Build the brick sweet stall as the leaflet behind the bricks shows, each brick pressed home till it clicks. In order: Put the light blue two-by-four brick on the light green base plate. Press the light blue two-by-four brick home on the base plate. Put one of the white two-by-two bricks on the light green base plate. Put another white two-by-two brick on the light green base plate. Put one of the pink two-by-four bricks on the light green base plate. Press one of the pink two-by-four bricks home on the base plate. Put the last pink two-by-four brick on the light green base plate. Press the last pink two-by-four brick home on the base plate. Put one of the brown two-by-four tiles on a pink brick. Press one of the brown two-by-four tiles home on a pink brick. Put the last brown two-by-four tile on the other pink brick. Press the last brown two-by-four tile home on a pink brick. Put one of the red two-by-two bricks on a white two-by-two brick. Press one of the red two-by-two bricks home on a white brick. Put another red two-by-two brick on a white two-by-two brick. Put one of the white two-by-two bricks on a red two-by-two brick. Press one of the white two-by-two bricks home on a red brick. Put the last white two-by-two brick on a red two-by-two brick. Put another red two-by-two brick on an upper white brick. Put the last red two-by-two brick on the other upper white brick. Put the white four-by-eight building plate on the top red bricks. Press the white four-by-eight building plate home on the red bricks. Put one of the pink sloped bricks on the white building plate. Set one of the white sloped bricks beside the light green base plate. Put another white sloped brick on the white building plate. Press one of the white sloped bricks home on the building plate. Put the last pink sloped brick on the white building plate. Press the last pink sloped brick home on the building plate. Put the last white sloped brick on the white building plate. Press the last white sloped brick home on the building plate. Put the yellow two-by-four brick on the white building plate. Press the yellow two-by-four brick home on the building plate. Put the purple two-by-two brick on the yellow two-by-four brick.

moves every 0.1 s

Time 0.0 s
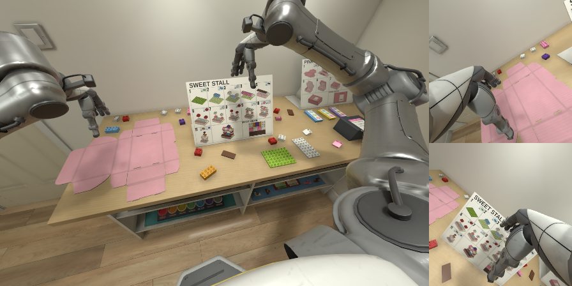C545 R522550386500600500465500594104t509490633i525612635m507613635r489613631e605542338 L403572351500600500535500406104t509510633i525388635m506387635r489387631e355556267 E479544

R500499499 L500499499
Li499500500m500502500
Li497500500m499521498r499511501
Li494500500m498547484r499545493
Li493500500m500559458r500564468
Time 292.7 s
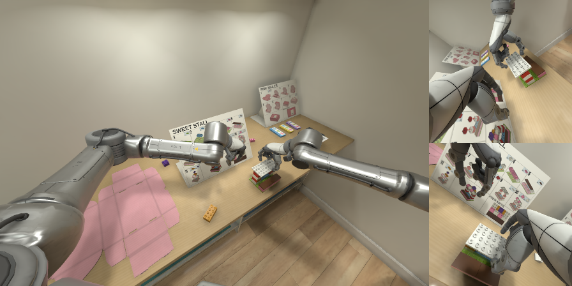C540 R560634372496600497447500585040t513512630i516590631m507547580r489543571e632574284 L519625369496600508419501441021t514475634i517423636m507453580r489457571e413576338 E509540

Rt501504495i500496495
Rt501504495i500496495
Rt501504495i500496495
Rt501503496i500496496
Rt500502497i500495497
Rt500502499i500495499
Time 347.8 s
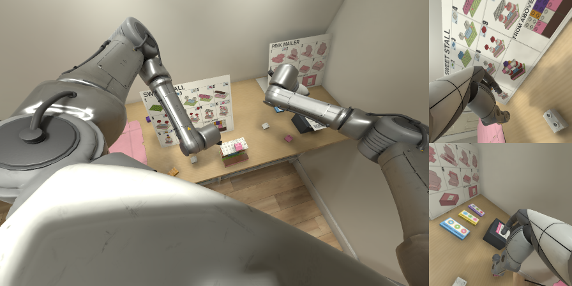C562 R586637380512599504595487529031t514518624i517583625m507547580r489543571e605578294 L456656340447583483532501405030t513481634i516417636m507453580r489456571e439559362 E524561

R456537494502501495500t500507500i500493500m500500498r500500498 L473475528
R464541495501501496500t500498501i500499498m499500500r500500501e464523509 L477478524
R473544496501501497500t500499498i500498496m500500501r500500501e467522505 L480481520
R484543497501500498500t500499497i500500498m500500501r500500501e472521502 L485485516
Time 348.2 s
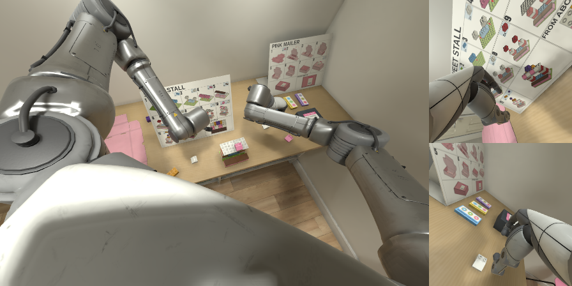C562 R573655379518598505594481527029t514519624i517581624m506547580r489543572e591588298 L447648350447583483532501405030t513481634i516417636m507453580r489456571e425546361 E524561

R492538498501500499500t501503498e477519499 L489488512
R497530498t500505501i501492498m500500498r500500498e483515498 L494492507
R499524498t500499500i500500499m500501500r500500499e487511498
R500513498t500500499i500502500m500500501r500500501
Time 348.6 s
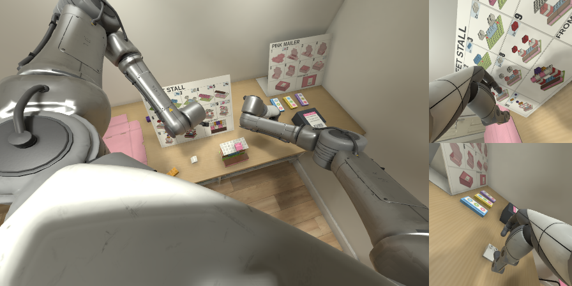C562 R572667379519598505594480527025t515521623i517577623m507547580r489543570e584594297 L445645353446583483532501405030t513481634i516417636m507453580r489456571e421542360 E524561

Rt500499499i499504501m500500501r500500501
hold
R501499499
R501499499
hold
R501503498
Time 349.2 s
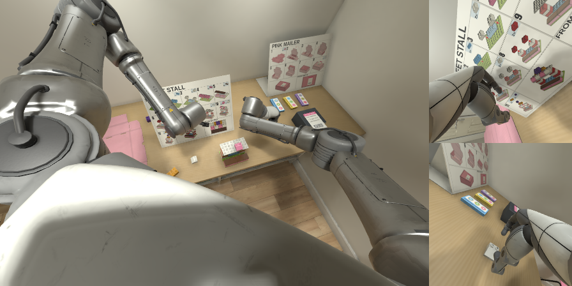C562 R572667379519598506594480527027t515521622i517580623m507547580r489543572e583595297 L445645353446583483532501405030t513481634i516417636m507453580r489456571e421542360 E524561

R502510499
R501517499
R501519499
R501518498
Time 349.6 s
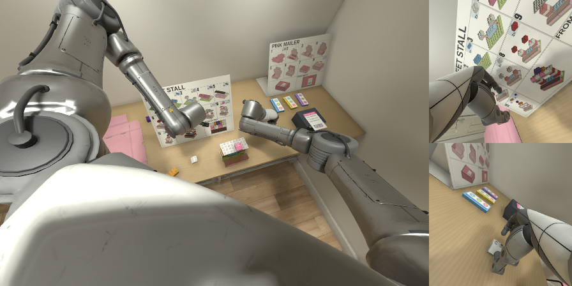C562 R572674379519598505594480527026t515521622i517580623m507547580r489543572e580598296 L445645353446583483532501405030t513481634i516417636m507453580r489456571e421542360 E524561

R501514498
R501509498
R500505499
R501502499500501499500
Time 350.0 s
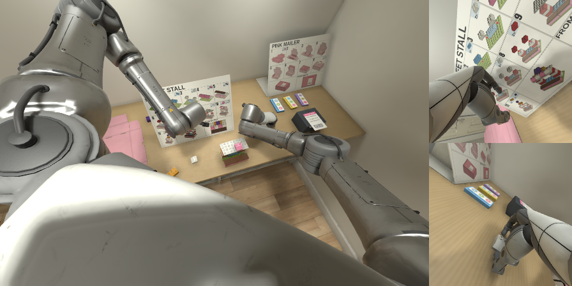C562 R572679379519598506594480527026t515521622i517580623m507547580r489543572e577600295 L445645353446583483532501405030t513481634i516417636m507453580r489456571e421542360 E524561

hold
R500499498500500500500
hold
Rt500503500i500497500
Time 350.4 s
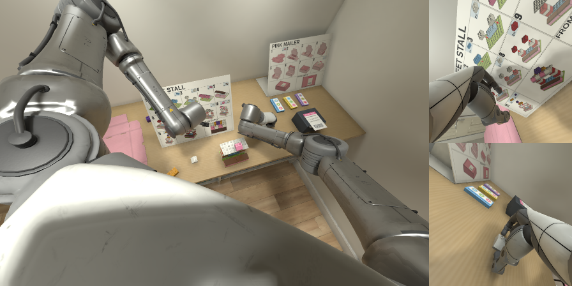C562 R572679379519598505594480527026t515521622i517580623m507547580r489543572e576600295 L445645353446583483532501405030t513481634i516417636m507453580r489456571e421542360 E524561

Rt501505500i501495500
hold
Rt501505500i501495500
Rt501504500i501495500
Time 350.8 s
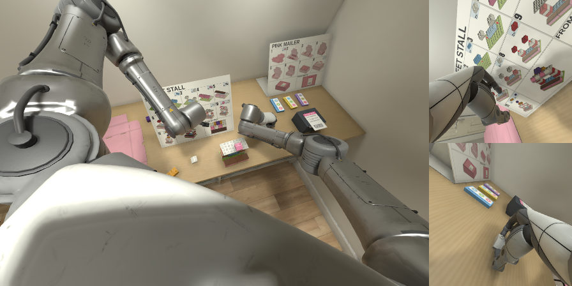C562 R572679379519598505594480527019t516526622i518575623m507547580r489543572e576600295 L445645353446583483532501405030t513481634i516417636m507453580r489456571e421542360 E524561

Rt501504500i500495500
Rt500501500i499500500
Rt500503499i500497499m500500499r500500499
Rt500506498i501494497m500500496r500500497
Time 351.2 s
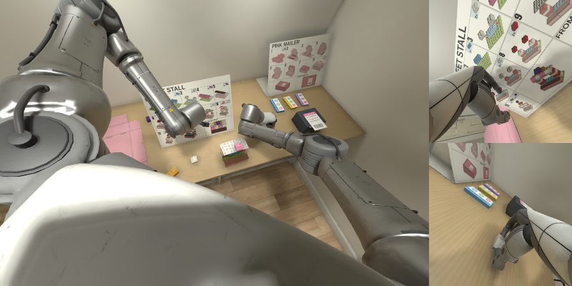C562 R572679379519598505594480527016t516528622i517573624m507547580r489543571e576600296 L445645353446583483532501405030t513481634i516417636m507453580r489456571e421542360 E524561

Rt500508498i501492497
Rt500507499m500500496r500500497
Rt500508498m500500497r500500497
Rt500508498m500500497r500500497
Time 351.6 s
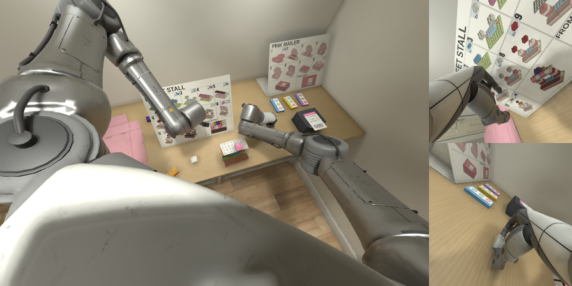C562 R572679379519598505594480527015t516528622i518571622m507547575r489544568e576600296 L445645353446583483532501405030t513481634i516417636m507453580r489456571e421542360 E524561

Rt501509498m500500497r500500497
Rt501509498m500500497r500501497
hold
Rt500508498m500500497r500501497
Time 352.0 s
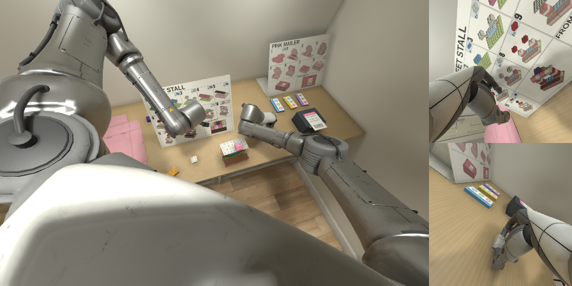C562 R572679379519598505594480527015t516528622i518571622m507547572r489544564e576600296 L445645353446583483532501405030t513481634i516417636m507453580r489456571e421542360 E524561

R501496499 L502499498500501499500
R501488499t500508498m500501497r500501497 L505500497501503498500
R499479497500498500500t500509498e513490503 L508500495501505496500
R494471492500495500500t500509498i501494499m500501498r500501499e523486501 L512500494502508493500
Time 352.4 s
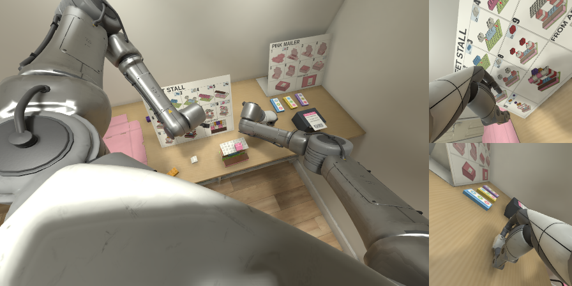C562 R572675378519598505594480528015t516529623i518571622m507548568r489545561e580598296 L446646353448584486528501404030t513481634i516417636m507453580r489456571e421542360 E524561

R489469487500490501500t500509497r500501499e529486498 L515501493502510491500e489509497
R483472482500485501500t500509497 L518501492502512490500e486514496
R480478480499483501500t500509497 L519502491502514489500e484513495
R478484478499482502500t500508497i501493498 L520502491501515488500e482514493
